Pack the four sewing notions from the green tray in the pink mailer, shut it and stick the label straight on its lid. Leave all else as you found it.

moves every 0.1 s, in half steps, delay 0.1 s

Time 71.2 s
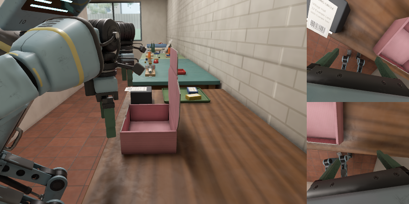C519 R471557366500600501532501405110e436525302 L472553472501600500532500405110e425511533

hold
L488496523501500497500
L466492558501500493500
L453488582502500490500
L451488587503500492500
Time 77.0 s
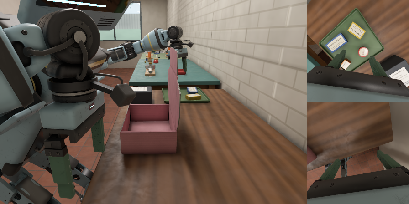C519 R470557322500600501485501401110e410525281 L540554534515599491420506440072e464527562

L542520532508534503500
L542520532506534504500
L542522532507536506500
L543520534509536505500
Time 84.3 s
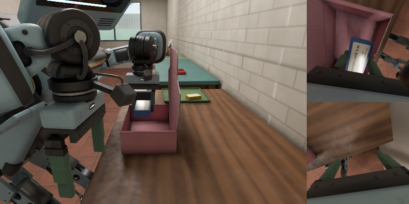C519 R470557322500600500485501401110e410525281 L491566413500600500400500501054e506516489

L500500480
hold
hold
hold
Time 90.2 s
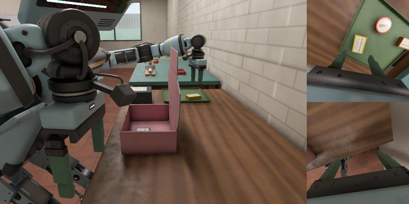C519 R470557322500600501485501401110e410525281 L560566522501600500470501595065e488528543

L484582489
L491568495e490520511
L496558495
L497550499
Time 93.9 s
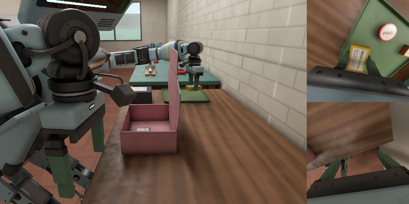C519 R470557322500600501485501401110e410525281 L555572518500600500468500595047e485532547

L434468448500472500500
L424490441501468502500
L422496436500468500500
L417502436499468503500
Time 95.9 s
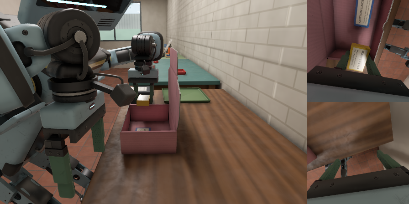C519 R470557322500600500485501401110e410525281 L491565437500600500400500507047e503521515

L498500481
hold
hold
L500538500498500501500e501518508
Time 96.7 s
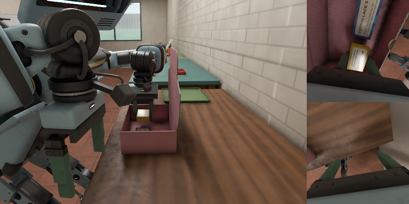C519 R470557322500600501485501401110e410525281 L491581432500600500400500501047e505527508

L498538501500500500511
L500516500
hold
hold
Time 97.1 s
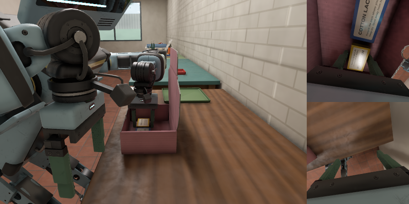C519 R470557322500600501485501401110e410525281 L491588432500600500400500501058e506533508

L500500500
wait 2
L500456500
L501412502
L502396504e494438502
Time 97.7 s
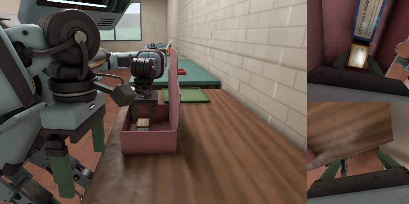C519 R470557322500600501485501401110e410525281 L491582432500600500400500501058e506531508

L503404512500498500517e491440508
L510434533498486496500
L516468556496472495500
L520490572496466495500
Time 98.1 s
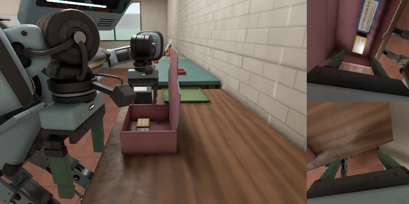C519 R470557322500600501485501401110e410525281 L492565437502600499400502494075e503519512

L523498577496466495500
L523502577496466495500
L522502580496464495500e451506587
L522500580496464495500
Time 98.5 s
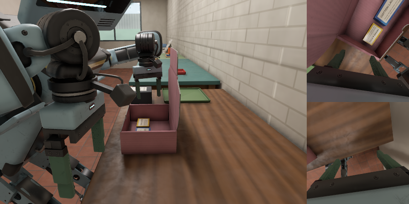C519 R470557322500600501485501401110e410525281 L497564454506600496405504468075e496521530

L523500579495464493500
L525502578495466493500
L527500578496466495500
L531500576496464495500
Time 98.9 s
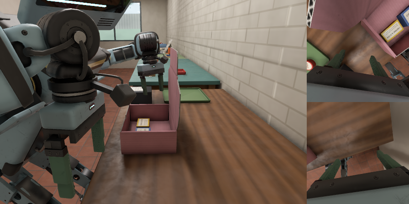C519 R470557322500600501485501401110e410525281 L502564471512599493418506444075e483523548

L533500575496464495500
L533502575495466493500
L534502574495466493500
L538502573496464495500
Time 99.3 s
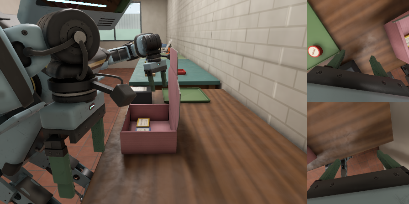C519 R470557322500600501485501401110e410525281 L509564488517598493436506424075e469527559

L540502572496464495500
L541502574497466493500
L541502574497466493500
L541502574496464495500
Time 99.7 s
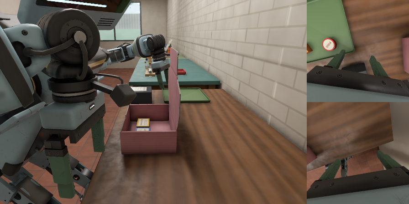C519 R470557322500600501485501401110e410525281 L518565504523597495458505409075e459529565

L543502573496464495500
L542502571495466493500
L541502574495466493500
L541502574495464493500
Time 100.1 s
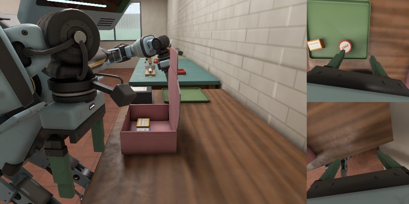C519 R470557322500600501485501401110e410525281 L527565520528596498484502401075e453531567

L538500568495466493500
L523500542498480496500
hold
L500500500
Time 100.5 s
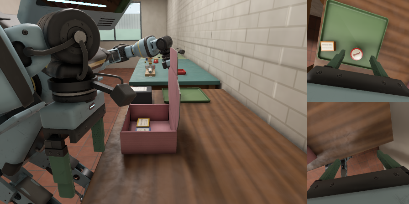C519 R470557322500600501485501401110e410525281 L533565532531595501504500400075e450531568

hold
L500506500
L500538500
L497570499
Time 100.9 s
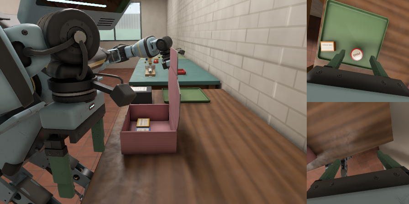C519 R470557322500600501485501401110e410525281 L533567532531595501503500400075e450531568

L496578500
L498568501
L498558501
L500546500
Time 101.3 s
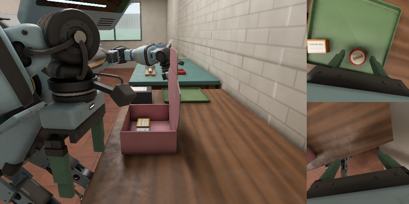C519 R470557322500600501485501401110e410525281 L533583532531595501503500400075e448533569

L500528500
L500508500
hold
L500498500500500500497
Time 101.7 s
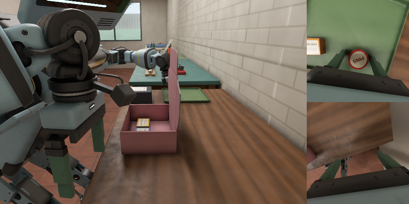C519 R470557322500600501485501401110e410525281 L533588532531595501503500400075e448534569

L500500500
L500500500500500500497
hold
L500500500500500500497
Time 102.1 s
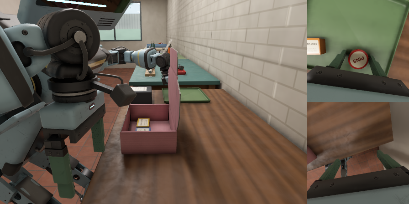C519 R470557322500600501485501401110e410525281 L533587532531595501503500400069e448534569

hold
L500500500500500500497
hold
L500500500500500500497
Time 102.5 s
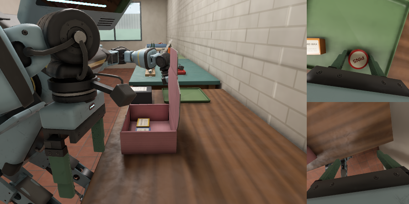C519 R470557322500600501485501401110e410525281 L533587532531595501503500400063e448534569

hold
L500500500500500500497
hold
L500500500500500500497
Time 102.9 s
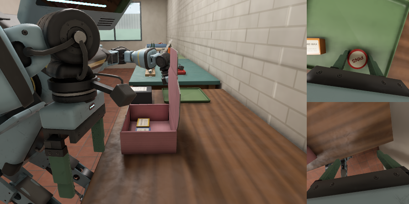C519 R470557322500600501485501401110e410525281 L533587532531595501503500400057e448534569

hold
L500500500500500500497
hold
L500500500500500500497
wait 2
L500458500
L498416496
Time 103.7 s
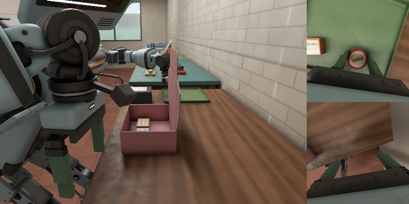C519 R470557322500600501485501401110e410525281 L533587532531595501504500400055e448534569

L493402479
L486416458
L477444436
L469472418
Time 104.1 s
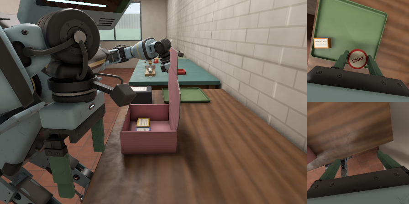C519 R470557322500600501485501401110e410525281 L530567526531595501504500400055e450532568

L465490409500502500500
L464496407
L463500405498502501500e551494476
L463500405e555492472
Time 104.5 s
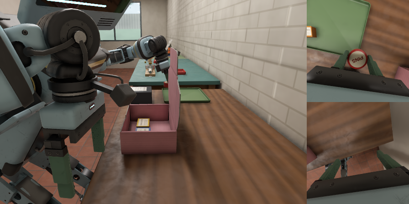C519 R470557322500600501485501401110e410525281 L523565506531595501503500400055e458532565

L464500407e561492465
L464500407500502500500
L463500405
L465500404
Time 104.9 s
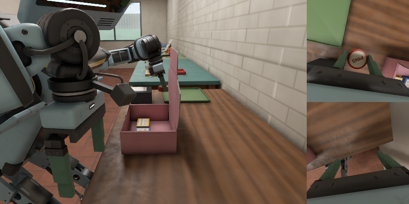C519 R470557322500600501485501401110e410525281 L515565485532595501502500400055e471530558

L468500405499502503500e576488428
L471500403
L477500403
L483500401500502500500
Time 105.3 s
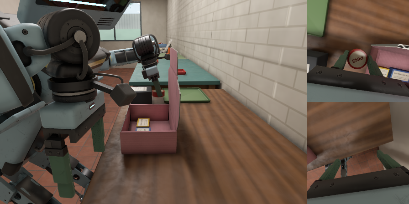C519 R470557322500600500485501401110e410524281 L508565464531595500501500400055e488528542

L489500400e555474402
L494500400e543458403
L498498400498502501500e534468402
L502498405
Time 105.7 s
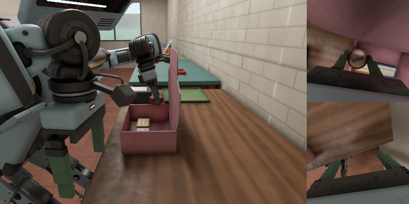C519 R470557322500600501485501401110e410525281 L506565442531595501500501400055e501523520

L503500442
L500502480
hold
hold
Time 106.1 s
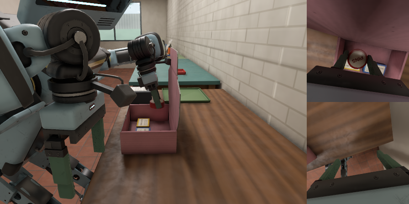C519 R470557322500600501485501401110e410525281 L506565431531595500499500400055e505522507

L503538501
L507576501
L505590502
L500580500
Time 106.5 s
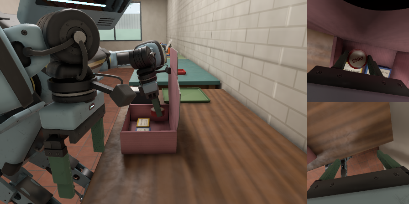C519 R470557322500600501485501401110e410525281 L507576432530595500499500400055e505527508

L497560499e501528502
L500536500500500500511
L500516500
hold
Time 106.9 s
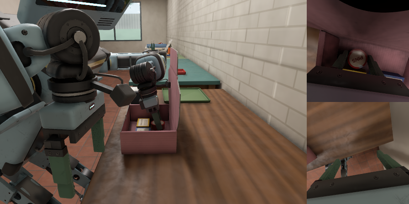C519 R470557322500600501485501401110e410525281 L507587432531595500499500400065e506534508

L500500500
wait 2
L500456500
L500412500
L498396505
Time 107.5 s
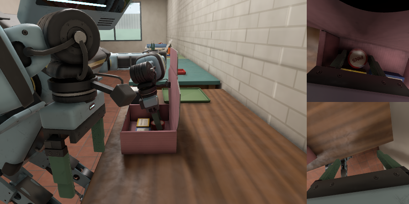C519 R470557322500600501485501401110e410525281 L507584432530595500499500400066e506533508

L496406517500502500497e491442515
L501436548500514500500
L506470578500524500497
L510492598500528500500
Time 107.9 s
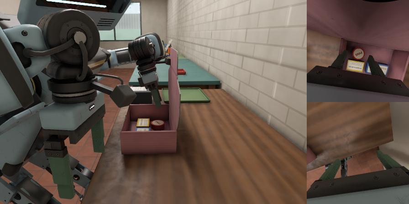C519 R470557322500600501485501401110e410525281 L507565436531595498495500400063e503522513

L512500602502528499500
L514502598500528500500
L516502598500528500500e420514607
L519502599500528500500
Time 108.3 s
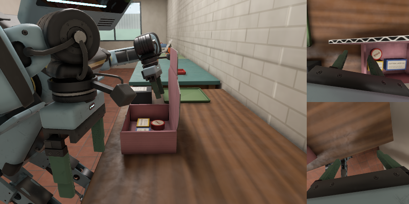C519 R470557322500600501485501401110e410525281 L509564458530595491474499404060e491526539

L521502600502530499497
L523502599502530499500
L524500596500530500500
L524502596500528500500
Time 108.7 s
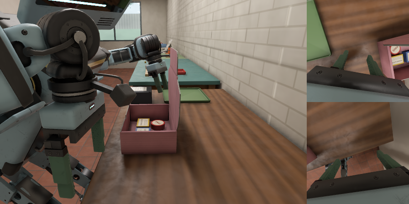C519 R470557322500600501485501401110e410525281 L514564480527595485453500412057e471529558

L525502598502528499500
L525502598502530499500
L525502598500530500500
L525502598500528500500
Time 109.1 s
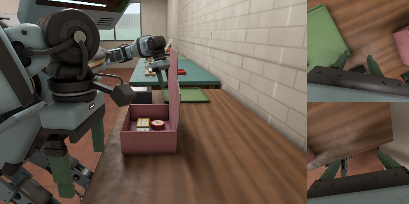C519 R470557322500600501485501401110e410525281 L519564501523595480435500424057e454531567

L523502599502528499500
L523502599502530499500
L525502598500530500500
L525502598500528500500
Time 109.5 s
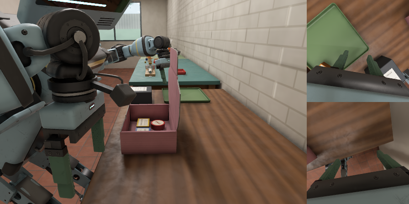C519 R470557322500600501485501401110e410524281 L524565523518595475420500440057e446531570

L523502597502528499500
L523502599502528499500
L525502598502530499500
L525502598502530499500
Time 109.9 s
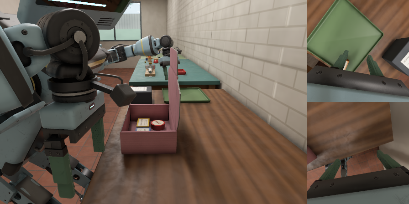C519 R470557322500600501485501401110e410524281 L529565545513595471409499458057e448532569

Re501500502 L523502593502526499500e541496484
L514502557502516499500e529494492
hold
hold
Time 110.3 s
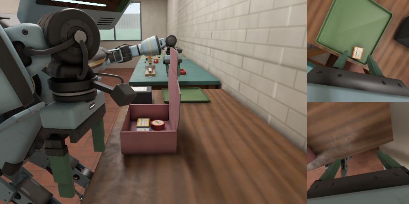C519 R470557322500600501485501401110e410525281 L533565563508595469403500475057e455531567

L502498499
hold
L501506497
L497540493
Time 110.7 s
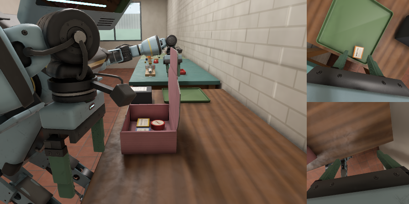C519 R470557322500600501485501401110e410525281 L533565563508595470403500475057e455531567

L495574489
L494576492
L498564494
L499554498
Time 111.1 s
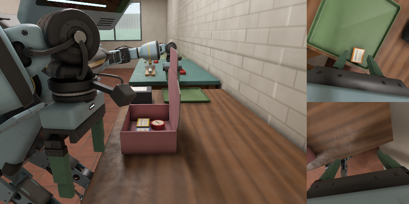C519 R470557322500600501485501401110e410525281 L533578561508595470403500475057e452533568

L500548500
L498530501
hold
hold
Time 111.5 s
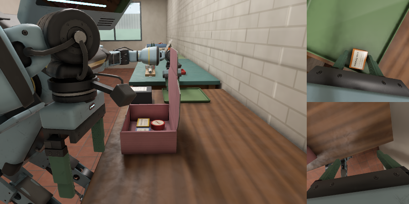C519 R470557322500600501485501401110e410525281 L533588561508595470403500475057e452535568

L500498500500500500497
hold
L500500500500500500497
L500500500500500500497
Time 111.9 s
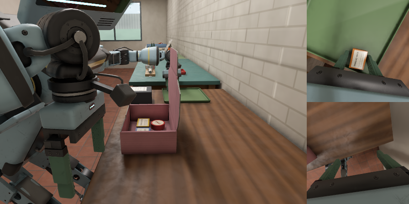C519 R470557322500600501485501401110e410525281 L533588561508595470403500475054e452535568

hold
L500500500500500500497
hold
L500500500500500500497
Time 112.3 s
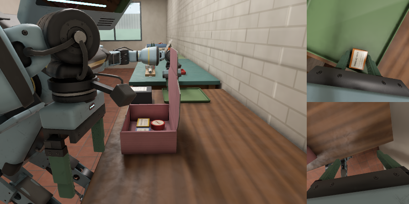C519 R470557322500600501485501401110e410525281 L533588561508595470403500475048e452535568

hold
L500500500500500500497
hold
L500500500500500500497
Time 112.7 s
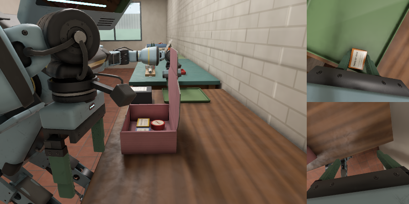C519 R470557322500600501485501401110e410525281 L533588561508595470403500475042e452535568

hold
L500500500500500500497
hold
L500500500500500500497
hold
L500500500500500500497
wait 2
L502454499
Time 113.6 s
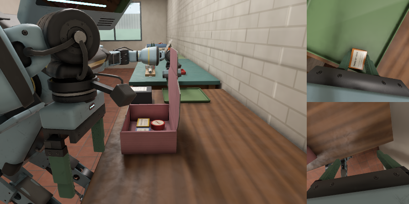C519 R470557322500600501485501401110e410525281 L533588561508595470403500475039e452535568

L499410494
L493400475500496500500
L487416449500490500500
L480446424500482500500
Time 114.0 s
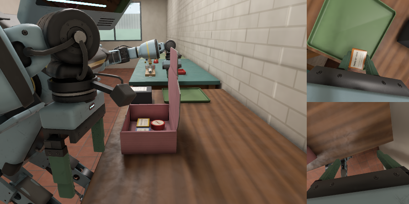C519 R470557322500600501485501401110e410525281 L532570557509595470404500473039e451533568

L475474406500476500500
L473492398498474501500
L472500395498474501500
L472502395498474501500
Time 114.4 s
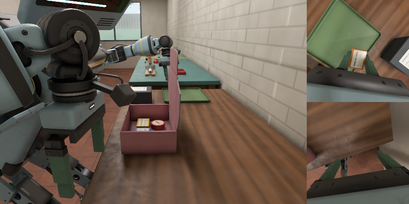C519 R470557322500600501485501401110e410525281 L526565537514595473410500456039e446532570

L472502395498474501500
L472500395498476501500
L471500397498476501500
Re501500502 L471500397500474500500e535496489
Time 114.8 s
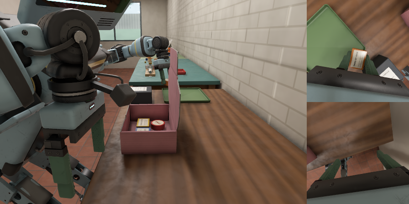C519 R470557322500600501485501401110e410525281 L520565514519595476420500440039e447532569

L472500396500474500500e548494486
L472500396498474501500e558494479
L471502399498474501500e568496471
L471500399498474501500e578494459
